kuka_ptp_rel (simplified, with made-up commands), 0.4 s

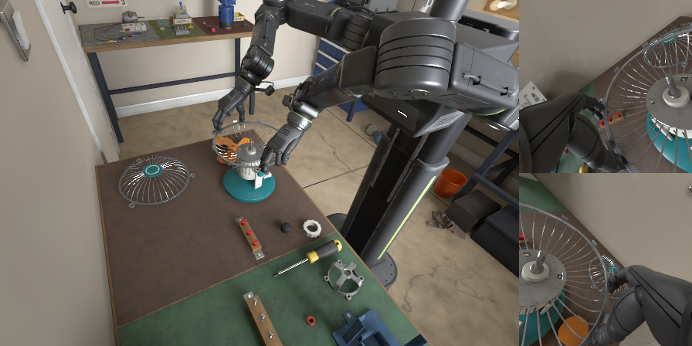R joints 105 70 -122 128 46 -54 70, 469 -250 164, 1 1 -100, 100 9 1, 64, tips 6 2 104, 17 80 105, 5 78 105, -8 34 54, -18 33 49. L joints 112 -1 -122 114 68 -77 136, 426 -41 165, 1 1 -100, -96 -28 -1, 66, tips 12 0 104, 20 -79 105, 5 -78 105, -8 -34 56, -18 -33 50. Torso joints 735. Base. Camera 740 428 651, -36 -64 -68, -89 44 6

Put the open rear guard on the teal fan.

R: PTP_REL {A1 -0.90, A2 -0.20, A3 0.14, A4 -0.35, A5 -0.79, A6 0.33, A7 0.39}
R: GRIP(63.6)
L: PTP_REL {A1 -0.81, A2 -0.25, A3 -0.07, A4 -0.42, A5 -0.18, A6 -0.50, A7 0.26}
L: GRIP(51.1)
